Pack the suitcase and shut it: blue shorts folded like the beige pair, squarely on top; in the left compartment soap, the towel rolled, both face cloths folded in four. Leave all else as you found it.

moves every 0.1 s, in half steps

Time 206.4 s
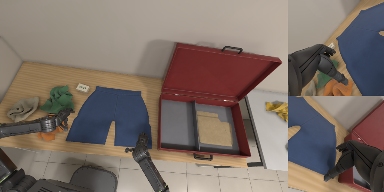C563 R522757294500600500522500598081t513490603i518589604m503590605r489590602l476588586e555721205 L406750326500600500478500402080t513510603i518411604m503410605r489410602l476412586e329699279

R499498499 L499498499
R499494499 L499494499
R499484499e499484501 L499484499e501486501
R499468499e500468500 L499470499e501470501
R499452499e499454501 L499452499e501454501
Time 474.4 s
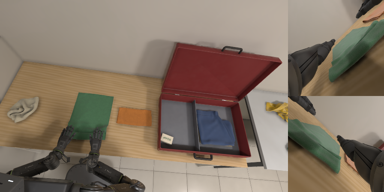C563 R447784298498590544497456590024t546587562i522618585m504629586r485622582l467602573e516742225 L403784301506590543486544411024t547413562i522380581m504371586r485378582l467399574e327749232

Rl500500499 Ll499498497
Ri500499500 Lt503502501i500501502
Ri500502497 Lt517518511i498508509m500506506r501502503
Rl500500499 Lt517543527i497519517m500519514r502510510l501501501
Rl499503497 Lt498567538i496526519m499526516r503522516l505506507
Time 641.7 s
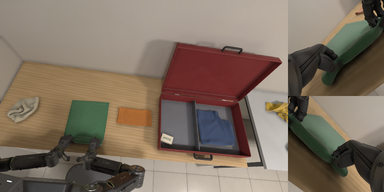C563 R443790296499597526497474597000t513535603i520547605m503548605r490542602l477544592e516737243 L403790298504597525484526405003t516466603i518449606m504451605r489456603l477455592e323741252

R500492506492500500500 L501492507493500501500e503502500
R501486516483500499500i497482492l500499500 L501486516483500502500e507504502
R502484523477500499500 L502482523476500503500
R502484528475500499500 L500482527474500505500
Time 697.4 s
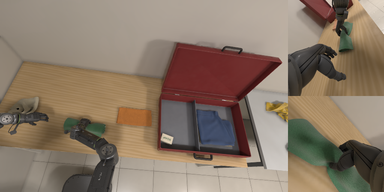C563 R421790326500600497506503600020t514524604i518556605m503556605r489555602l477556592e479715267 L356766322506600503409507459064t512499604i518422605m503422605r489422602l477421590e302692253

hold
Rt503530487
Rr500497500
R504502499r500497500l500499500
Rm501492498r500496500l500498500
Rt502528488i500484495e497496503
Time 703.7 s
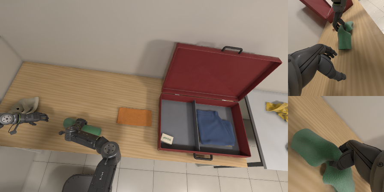C563 R417779322500600500506500600015t515525605i517554606m504552605r490550602l476548592e482710269 L356766322506600503409507459064t512499604i518422605m503422605r489422602l477421590e302692253

R482528478500496500500
R482526478500496500500e482512498
R484524480500496500500e482510498
R484524480500496500500e483512496
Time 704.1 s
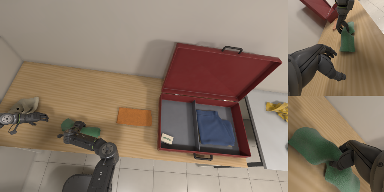C563 R414784319500600500504500600015t515525605i517554606m504552605r490550602l476548592e479713268 L356766322506600503409507459064t512499604i518422605m503422605r489422602l477421590e302692253

R485522481500496500500e485514495
R487520480500496500500e487512495
R488518481501496501500
R489518483501496501500
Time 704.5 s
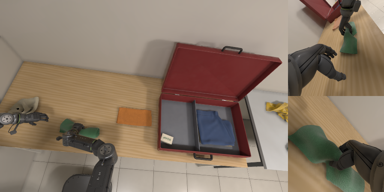C563 R411788316500600500501500600015t515525605i517554606m504552605r490550602l476548592e477715267 L356766322506600503409507459064t512499604i518422605m503422605r489422602l477421590e302692253

R489518485500496500500
R492512488
R496506493500498500500
hold
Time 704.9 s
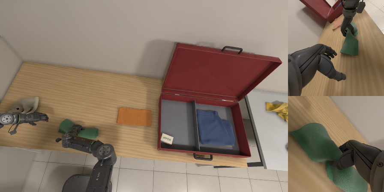C563 R410790315500600500500500600015t515525605i517554606m504552605r490550602l476548592e476716267 L356766322506600503409507459064t512499604i518422605m503422605r489422602l477421590e302692253

hold
hold
R501502501500498500500t500524491i500486496m500494498r500497499
R503502506t499513496i500493498m500498499r500502499l500505500
R502502509500496500500t497501499i501501499m500504500r500506500l500507500
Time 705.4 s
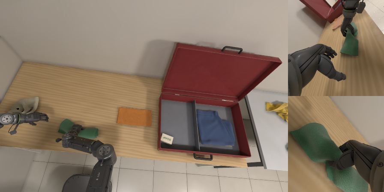C563 R410790315500600500499500600016t516525605i517554606m503553605r489551602l477549592e476716267 L356766322506600503409507459064t512499604i518422605m503422605r489422602l477421590e302692253

R502500511t497496499i501504499m500505500r500507500l499509500
R504500513500496500500m500504500r500506500l500508499
R504498513500496500500t497499500l500504499
R502498509t497495500i500506500m500507500r500506500l501508500
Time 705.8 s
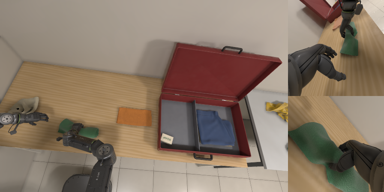C563 R410790317500600500497500600027t514519604i518559605m503558605r489558602l476559592e476716267 L356766322506600503409507459064t512499604i518422605m503422605r489422602l477421590e302692253

Rt497489500i500512500m500513500r500510500l500512500
Rt498482498i500519499m500518499r500514500l500516500
Rt499477497i500519499m500517499r500517500l500516498
Rt500482499i500515500m500514500r500515500l500513496
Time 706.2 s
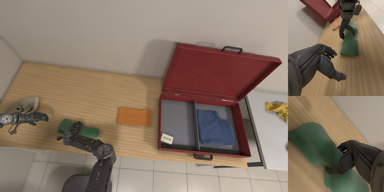C563 R410790318500600500496500600061t511503604i518576605m503575605r489573602l476576591e475716267 L356766322506600503409507459064t512499604i518422605m503422605r489422602l477421590e302692253

Rt501492500r500511500l500508497
Rt501500501
Rt501502501r500503500
Ri500499500
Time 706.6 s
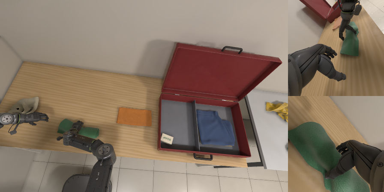C563 R410790318500600500496500600077t512495604i518584605m503583605r489584603l476583588e476716267 L356766322506600503409507459064t512499604i518422605m503422605r489422602l477421590e302692253

hold
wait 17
R501496499t500498500i500503500m500503500r500502500l500502499
R503484497t500495499i500504500m500506500r500506500l500504498
R503470497i500505499l500504498
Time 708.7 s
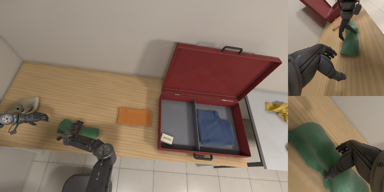C563 R410789318500600500496500600081t512492604i518587605m503587605r489588603l476586587e476716267 L356766322506600503409507459064t512499604i518422605m503422605r489422602l477421590e302692253

R504458499
R504452499e514474512
R504450499e514472512
R509454498e515472511
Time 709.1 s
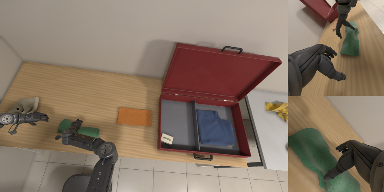C563 R410781318500600500496500600081t512490603i518587605m503589605r489590603l476588586e478712269 L356766322506600503409507459064t512499604i518422605m503422605r489422602l477421590e302692253

R530462494
R554474491
R577482489
R585488487
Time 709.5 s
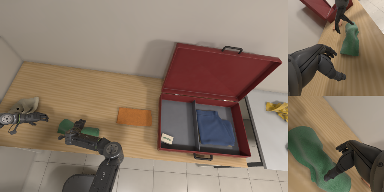C563 R419777317500600500496500600081t512490603i518587605m503589605r489590603l476588586e486709268 L356766322506600503409507459064t512499604i518422605m503422605r489422602l477421590e302692253

R588490487e576482482
R583490486e570480482
R560492491
hold
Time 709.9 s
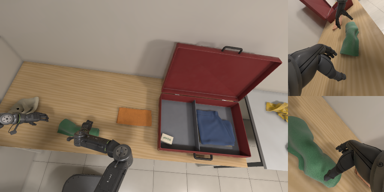C563 R431776315500600500496500600081t512490603i518587605m503589605r489590603l476588586e498706265 L356766322506600503409507459064t512499604i518422605m503422605r489422602l477421590e302692253

R513498496
hold
hold
hold
L520502498499486501500t501505500i500495500m500495500r500494500l500496498
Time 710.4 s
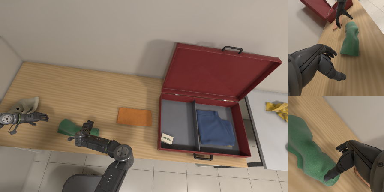C563 R431776315500600500496500600081t512490603i518587605m503589605r489590603l476588586e499706265 L356766322506600503409507459064t512499604i518422605m503422605r489422602l477421590e302692253

R503500494 L538506497499474501500t501509500i500491500m500491501r500492500l500493497
R503500494500502500500 L554510499497464503500r500492500e519470529
R505500493 L559510500499460501500m500495500e524462535
R503500494 L559508500500460503500t500501500e534458545
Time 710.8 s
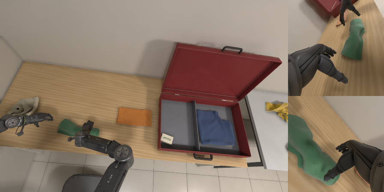C563 R431776315501600500497500600081t512490603i518587605m503589605r489590603l476588586e499706265 L362768323504600502417505444080t513507604i518413605m503414606r489414603l477416588e304689257

R503502494501502501500 L560508497499460501500e534470540
R503502494 L561508495499460501500e530492532
R503500494500502500500 L561508495497460500500e526524522
R503500492500502500500 L561512498499458501500e521544514
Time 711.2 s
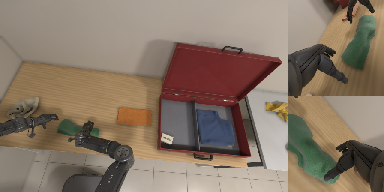C563 R432777314500600500498500600081t512490603i518587605m503589605r489590603l476588586e499706264 L372770322502600502431503427080t513508604i518413605m503413605r489413603l477415587e309686262

R502500493500502500500 L558510501499458501500e524550514
R502502493500502500500 L557512502501456501500
R503502494500502500500 L555512501501458501500t500503499i500497499m500497500r500497500l500497498
R503502494 L550514501501462501500
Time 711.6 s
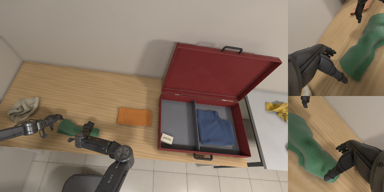C563 R432777313500600500499500600081t512490603i518587605m503589605r489590603l476588586e499707264 L381772322501600501450502413080t513508604i518413605m503413605r489413603l477415587e313694264

R503502494500502500500 L544516498500468500500
R502504493 L538520497499472501500
R502504493500502500500 L534522496499474501500
R502504493500502500500 L534524496499476501500
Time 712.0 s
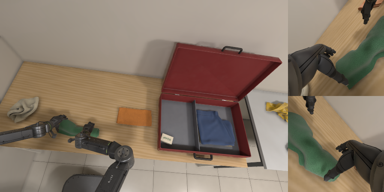C563 R432778313500600500500500600081t512490603i518587605m503589605r489590603l476588586e500707264 L387775322500600501466501406080t513511603i518411604m503410605r489410602l477415587e318700267

R502504493 L531524496500476500500
R500504494500502500500 L523516498
R500502497 L513508496500490500500
hold
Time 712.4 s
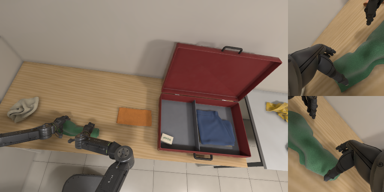C563 R432778312500600500501500600081t512490603i518587605m503589605r489590603l476588586e499708264 L391778322500600500476500403080t513511603i518411604m503410605r489410602l477415587e323704268

hold
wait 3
R500498497 L499500499
hold
hold
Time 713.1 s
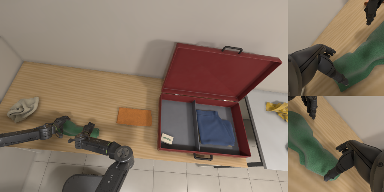C563 R432778312500600500501500600081t512490603i518587605m503589605r489590603l476588586e499708264 L391778322500600500477500403080t513511603i518411604m503410605r489410602l477415587e323705268

hold
hold
R500520497 L500520506
R500540497 L500538511
R500548497 L501546510e524520505
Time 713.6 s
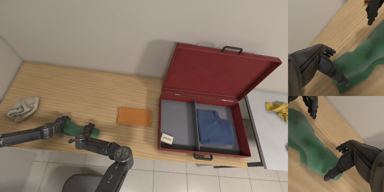C563 R432782312500600500501500600081t512490603i518587605m503589605r489590603l476588586e499709263 L391782323500600500477500403080t513511603i518411604m503410605r489410602l477415587e324706268

R501540499 L501538507
R500532497 L501532501
R500528497 L500528497
R500526497 L500526497
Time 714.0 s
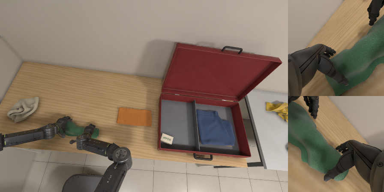C563 R432788312500600500501500600081t512490603i518587605m503589605r489590603l476588586e497713262 L391788324500600500477500403080t513511603i518411604m503410605r489410602l477415587e326708268

R500524500t500502501i500497501m500498500r500497500l500498501 L500524497t500493501i500503501m500503500r500502500l499503502
R500516500t500507501i500492501m500492500r500492500l500494503 L501518499t500487501i500508501m500508500r500508500l499508504
Rt500511501i500489500m500488500r500489500l500492504 Lt500484501i500512501m500512500r500511500l500511504
Rt500512501m500488500r500489499 L500502497t500487500i500513500m500512500r500511500l500511503
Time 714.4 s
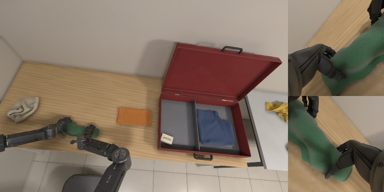C563 R432790312500600500501500600070t512497604i518577607m503580605r489581603l476581589e496714262 L391791324500600500477500403065t513498604i518421605m503420605r489419603l477424591e328711268

R501500499m500488500r500489500l500494503 Lt500487500i500511500m500512500r500511500l500511501
Ri500494499m500488500r500489500l500491502 Lt500486500i500512500m500512500r500511500l500512500
Rt500503498i500489500m500488500r500488500l500489502 Lt500485500i500512500m500512500r500511500l500511500
R500498500500502500500t500507499i500487500m500488500r500488500l500489501 L500498497500498500500t500488500i500512500m500512500r500512500l500510500
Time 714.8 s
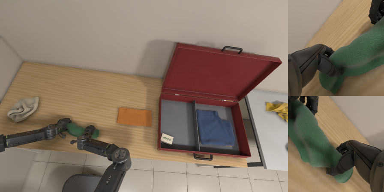C563 R432790312500600500501500600050t512505605i518568605m503566606r489567602l477570592e496714262 L392790324500600500477500403037t513484605i518434605m503433605r489432603l477438592e327711268

R500498500t500510500i500488500m500487500r500488500l500488500 Lt500491500i500512500m500512500r500512500l500505500
R500498500t500511500i500488500m500494500r500490500l500489500 Lt500497500i500505500m500508500r500511499l500504500
Rt500511500i500495500m500494500r500494500l500491500 L499500496t500496500i500506500m500505500r500506499
Rt500511500i500495500r500496500 Lt501493498i500505499m500502499r500507500l500504500
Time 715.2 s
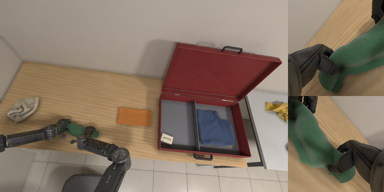C563 R432790313500600500502500600031t512514605i518558606m503558606r489557602l477558592e496714262 L391790324500600500478500403027t512481605i518441606m503442606r489443602l477443592e327711268

R500500500t500506500i500498500m500498500r500497500l500497500 Lt502480494i499512497m500505498
Rt501512497i499490498m500494498r500493500l500493500 L500500497500498500500t503469488i499518494m500508497r500505500l500503500
R501500501t502525492i499482495m501489496r500492500l500492500 Lt504468486i499519494m500509497
Rt503533487i499478492m501487495
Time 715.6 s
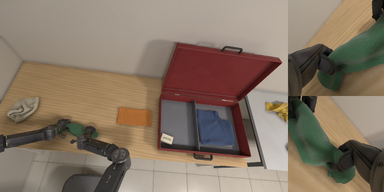C563 R432790313500600500502500600016t514522604i517551605m503552604r489551603l476551592e495714262 L391790323500600500478500402016t512473603i518444605m503444605r489446603l477446592e327711268

Rr501495499 Lt504474489l500501500
R500498500t502525491i500485495m500493498r501496499l500497499 L499502499t504477491i499515495r501503499l500502500
Rt501521493i500487496m500494499r500496499 Lt503479492i499514496m501507498r501504499
R500498500500502500500t500516495i500489497r500495499l500497500 L497502497500498500500t503483495i500512497m501506499l500502500
Rt499512497i499490498m500495500r500494499l500496500 Lt502487496i500510497m500505499
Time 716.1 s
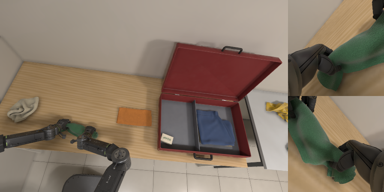C563 R432790313500600500502500600014t515523604i518551605m503550604r489548603l476548592e495714262 L391790323500600500478500402017t512474603i517444606m504444605r490447603l477448592e327711268

Rt499509498i499491498 Lt502489497i500509498m500504499r500504500l500502500
R500500500t498507499i499493499 L500502497t501492498i500508498
Rt498507499r501495499l501498500e497494506 Lt501493499i500507499m500503500
Rt498507499 L500500497t501493499i500506499
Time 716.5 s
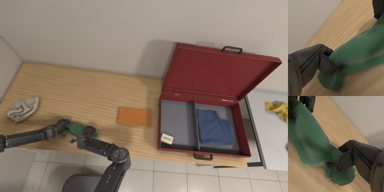C563 R432790313500600500503500600017t515519605i517550606m503548605r489545603l477544592e495714262 L391790323500600500479500402020t513477604i518443606m503444605r489448603l477449592e327711268

R500498500t498507499i500495499m500498500l500498500 L499500496500498500500m500503499r500503499
Rt498507499 Lt500493499
Rt498507499 Lt500494499i499505499m500502499r500503499
Rr500497499 Lt500495499
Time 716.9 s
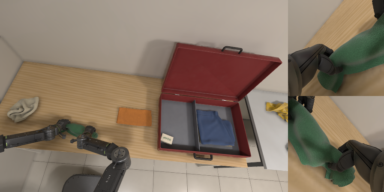C563 R432790314500600500503500600018t515518605i518549606m503548606r489544603l476543592e495714263 L391790323500600500480500402023t512479605i517443606m503445605r489449603l477449592e327711268

Rt497507499
Ri500496499r500498499 Lt501488497i500508498m500503499
Ri500499499m500501500r500502499l499504500 L501498499t502479493i500513496m500506498
Rt497509499i500502499m500504499r501507500l500509500 Lt503470488i500517494m500508497
Ri500502499m500504499l500510500 Lt504469487i499518494m500509497
Rt497510499i500501499m500503499r501507499l501506500 Lt504469487i499518494
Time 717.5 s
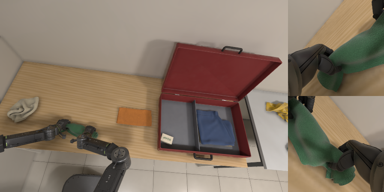C563 R432790313500600500503500600020t514520605i518553606m503552605r489550603l476550592e495714263 L391790323500600500480500402016t512475604i518445605m503446605r489448603l477449592e327711268

R501498499t497509499i500499499r501505498l501504500 Lt504470487m501508497
Rt497510499 Lt504472488r501504499l500501500
Rt498510498i500497499 Lt504475490i499516495l500502500
Rt498510498i500496499 L500500497t503479493i498513496m500507498r501506498
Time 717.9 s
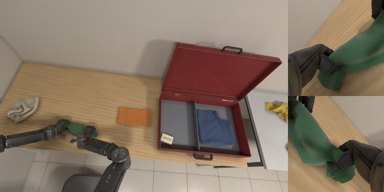C563 R432790313500600500503500600019t513524606i518555606m503555606r490555602l477554592e495713263 L391790323500600500480500402015t512474604i519446606m504446605r489448603l477450592e327711268

Rt498509497i500495498m501497499 Lt502482494i498511496m500506498r500505498
Rt498510497r499499500 Lt502485496i499510497m500505499
Rt497510497i500494498r499498500 Lt502487497i500508498m500504499r500504499
Ri500494499m500496499 Lt501489497i500507498m500503499r501503499
Rt499510497i500496499m500498499r500496500l500497500 Lt501490497
R500498500t500515496i500494499m500496499r500495500 L500498497t501491498i499506498m500502499
R501488501t501519493i499491497m500495498l500497500 L499488496501496501500r500503499
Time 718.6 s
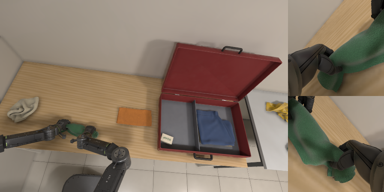C563 R432790314500600500503500600017t514525605i518555605m504554605r489553602l477552592e495713263 L391790323500600500480500402019t512478605i518445606m503447605r490449603l477451592e327711268

R501478504t501519494r500496500 L497478494501494501500t501486497i499508498m500504499
R503468506t500517494 L496468493500492500500t501482495i499511497r500504499
R505464506t500516495i500493498 L498464491500492500500t502481494m500505498e493480504
R505458506500504500500 L498458491500490500500t502483495i500510497
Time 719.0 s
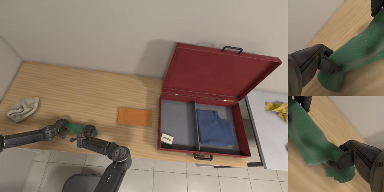C563 R433786315500600500503500600015t514526605i517554605m503553605r489551603l477551592e496711263 L391786322500600500483500401017t512477605i517446606m503447606r489450603l477451592e325709267

R505454506501506501500 L499454490500488500500t502485496i500509498m500504499
R504452507500508500500m500497499 L496452490500486500500t502487497i500508498m500503499
R505450506500508500500t500516495 L496450490500484500500
R505450506500508500500t500515495 L496450490500484500500t502489497i500507498l500501500
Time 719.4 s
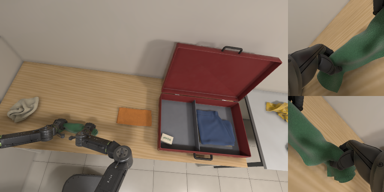C563 R433778316500600500506500600016t514526605i517555605m503553605r489551603l477551592e498708264 L390778321500600500491500400018t512477605i518446606m503447606r489450603l477451592e323706268

R504450504500508500500 L496452490500486500500t501490498i500506498m500502499
R504464504e502478509 L499464493500490500500t501492498i500505498
Ri500493498 Lt501492499i499505499
hold
